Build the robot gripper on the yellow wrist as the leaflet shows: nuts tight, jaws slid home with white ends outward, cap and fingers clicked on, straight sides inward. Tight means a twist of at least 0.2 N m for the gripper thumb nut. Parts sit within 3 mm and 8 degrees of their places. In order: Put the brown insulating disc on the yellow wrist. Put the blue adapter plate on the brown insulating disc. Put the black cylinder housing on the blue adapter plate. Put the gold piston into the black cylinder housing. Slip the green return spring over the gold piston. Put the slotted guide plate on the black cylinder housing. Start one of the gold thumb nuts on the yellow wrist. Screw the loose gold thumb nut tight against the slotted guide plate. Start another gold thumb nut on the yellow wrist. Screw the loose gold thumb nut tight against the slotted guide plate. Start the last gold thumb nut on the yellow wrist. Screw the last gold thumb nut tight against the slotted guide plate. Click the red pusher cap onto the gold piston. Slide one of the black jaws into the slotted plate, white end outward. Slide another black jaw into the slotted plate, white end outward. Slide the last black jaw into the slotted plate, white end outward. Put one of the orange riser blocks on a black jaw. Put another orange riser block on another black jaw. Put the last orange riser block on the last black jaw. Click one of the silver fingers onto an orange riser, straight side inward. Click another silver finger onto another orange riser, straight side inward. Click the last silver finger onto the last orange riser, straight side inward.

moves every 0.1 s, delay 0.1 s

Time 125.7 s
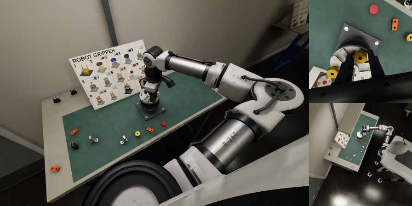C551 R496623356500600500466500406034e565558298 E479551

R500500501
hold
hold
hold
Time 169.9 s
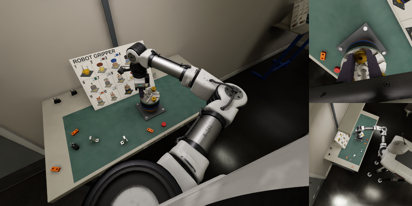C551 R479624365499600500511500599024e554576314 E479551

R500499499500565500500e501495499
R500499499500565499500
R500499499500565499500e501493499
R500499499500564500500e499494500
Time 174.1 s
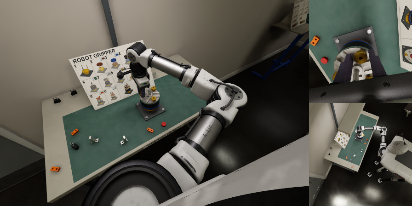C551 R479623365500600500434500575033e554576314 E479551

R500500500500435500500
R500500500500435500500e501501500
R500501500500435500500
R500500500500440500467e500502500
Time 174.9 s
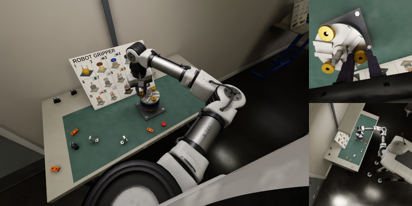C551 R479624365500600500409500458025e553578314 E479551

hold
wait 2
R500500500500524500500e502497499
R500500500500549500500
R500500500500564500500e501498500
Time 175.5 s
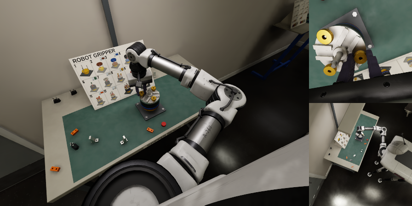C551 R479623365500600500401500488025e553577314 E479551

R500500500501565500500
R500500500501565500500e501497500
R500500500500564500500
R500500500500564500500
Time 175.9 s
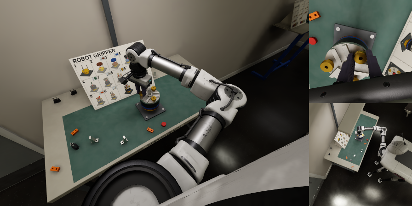C551 R479624365500600500429500570025e554577314 E479551

R500500500500565500500e501495499
R501500500500565500500
R501500500500565500500e502493498
R501500499500565500500
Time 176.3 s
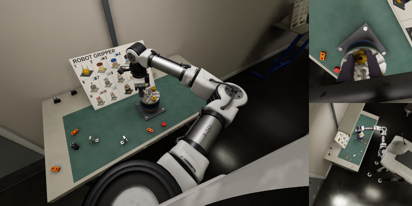C551 R479624365500600500511500599025e554575314 E479551

R501500499500565500500e501497499
R501500499500565500500
R501500499500564500500e502494498
R501499499500564500500
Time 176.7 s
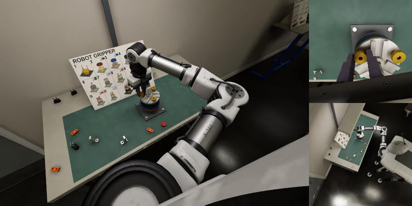C551 R479624365499600500585500553025e554574314 E479551

R501499499500565500500e499494500
R500499498500565500500
R500499498500565500500e501494499
R500499498499564500500
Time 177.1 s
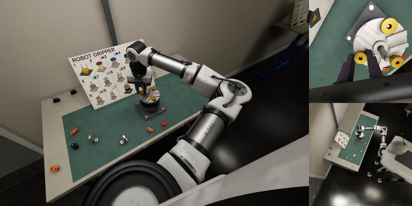C551 R479623365500600501594500467025e554572313 E479551

R500499498499564500500e501493499
R500499499499565500500
R499499499500565500500e500491499
R499499499500565500500
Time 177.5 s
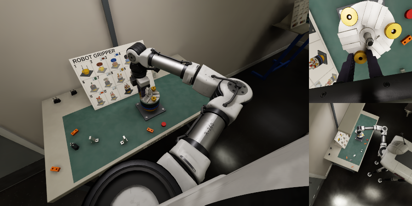C551 R479624365500600500533500405025e554570313 E479551

R499499499500560500510
R499499499500541500508e501497499
R499499499500519500500
R500499500500505500500
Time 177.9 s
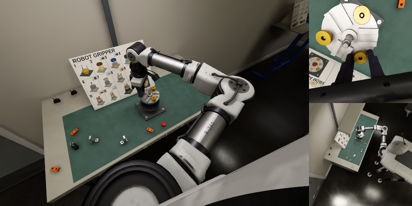C551 R479624365500600500474500403035e554568313 E479551

hold
hold
hold
hold
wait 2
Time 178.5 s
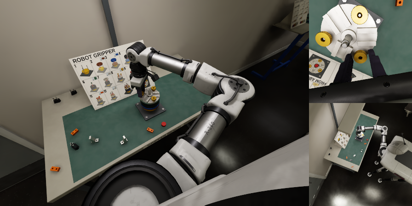C551 R479624365500600500473500404033e554568313 E479551

R500500500500476500500
R500500500500452500500e500502500
R499500500500439500500
R500500500500438500500
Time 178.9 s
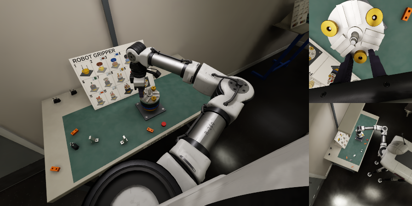C551 R479623365500600500525500403033e554569313 E479551

R500500500500437500500e501506500
R500500500500438500500
R500500500500438500500e499503501
R500501500500438500500
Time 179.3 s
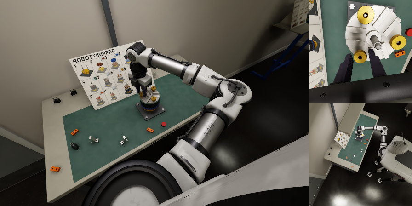C551 R479624365500600500590500456033e554572313 E479551

R500500500500437500500e500503500
R500500500500437500500
R500500500500438500500e499502501
R500500500500438500500
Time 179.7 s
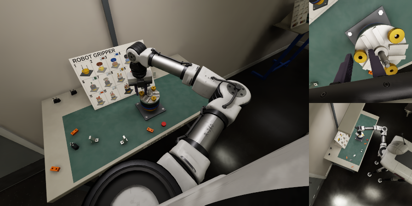C551 R479624365499600500591501541033e554574313 E479551

R500500500500438499500
R500500499500437499500e499504501
R500500500500438500500
R500500500500438500500e500502500
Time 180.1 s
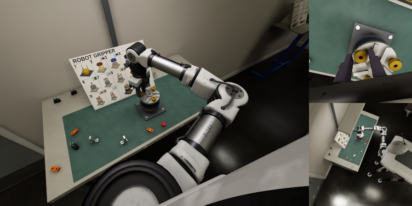C551 R479624365500600500528500596033e554576314 E479551

R500500500500438500500
R500500500500437500500e500501499
R500500500500437500500
R500500500500438500500e501500499
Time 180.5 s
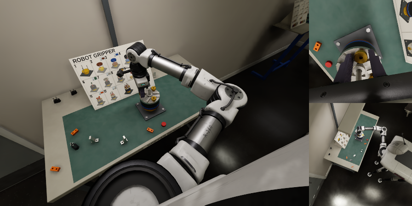C551 R479623365500600500445500583033e554576314 E479551

R500500500500438500500
R500500500500438500500e501500501
R500501500500437500500
R500500500500437500500
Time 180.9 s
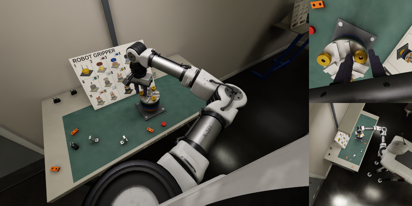C551 R479624365500600500401500512033e554577314 E479551

R500500500500438500500e501500500
R500500500500442500467
R500500500500460500500
R499500500500481500500
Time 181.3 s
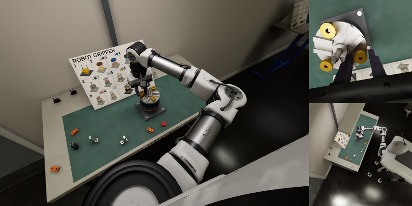C551 R480623365500600500420500440026e553578314 E479551

hold
hold
hold
hold
R499500500500524500500
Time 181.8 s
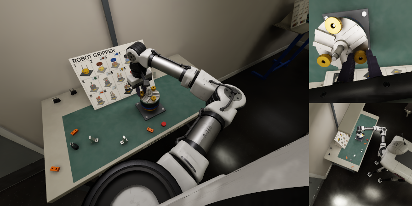C551 R479623365500600500422500437025e553578314 E479551

R499500500500548500500e501496500
R499500500500562500500
R499500500500563500500
R500500500500563500500e501499500
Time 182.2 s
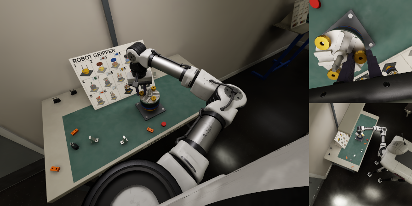C551 R479624365500600499400500506025e553578314 E479551

R500499500500562500500
R500499500500562500500e501495501
R500499500500562500500
R500499500500562499500e500496500
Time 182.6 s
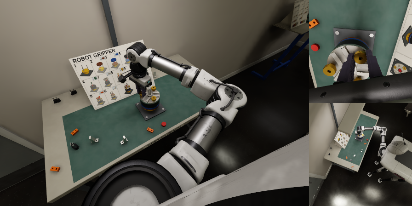C551 R479624365499600500439500579025e554577314 E479551

R501499500500562499500e500497500
R501499500500562500500e501495499
R501499500500562500500
R501499499500562500500e501496499
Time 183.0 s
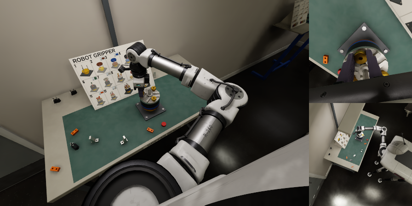C551 R479624365499600500521500598025e554576314 E479551

R501499499500562500500
R501499499500562500500e500494500
R501499499500562500500
R501499498500562500500e499493500
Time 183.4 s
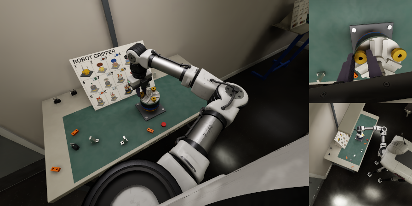C551 R479625365499600500588500548025e554575313 E479551

R501499498499562500500
R500499498499563500500e501494499
R500499498499563500500
R500499498500563500500e499492500
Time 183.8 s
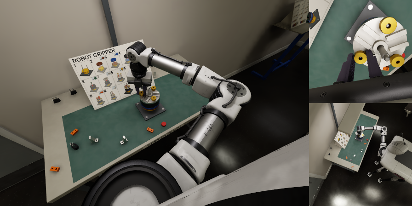C551 R479625365500600500594500465025e554573313 E479551

R500499500500563500500
R501499501500563500500
R501499500500560500500e501496499
R500499499500540500500
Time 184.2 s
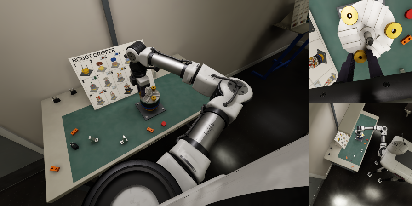C551 R479623365499600500535500407025e554570313 E479551

R500500499
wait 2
R501500500500501500510
R501500500500501500508
hold
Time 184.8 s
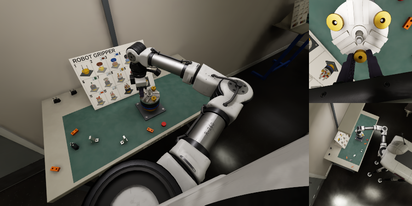C551 R479624365499600500522500402025e554570313 E479551

hold
hold
hold
R499492500
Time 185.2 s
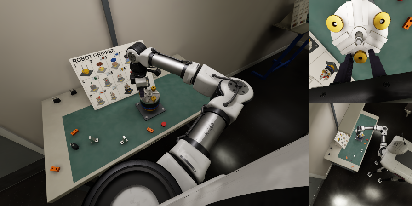C551 R479624365499600500521500402033e554570313 E479551

R500479500
R504466495e502480495
R513458488500499500500
R524469477500498500500
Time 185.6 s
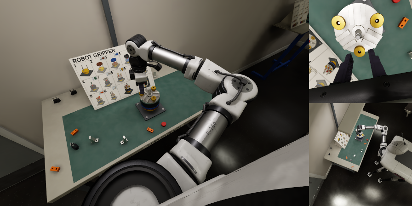C551 R481612363500600500522500402033e555564311 E479551

R535497466500498500500
R542522459499498500500e538514454
R545532457499497500500e538520448
R543536459e533523447
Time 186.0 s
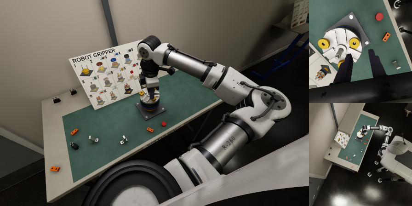C551 R497616348500600500525500403033e569568294 E479551

R538542462500497500500e527525448
R529551471499498500513e519527459
R517558483
R507556493
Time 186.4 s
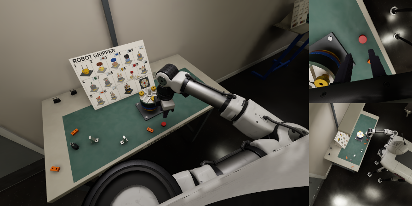C551 R510635337499600500528500404033e578579277 E479551

R501545498
R500528500
R500512500
hold
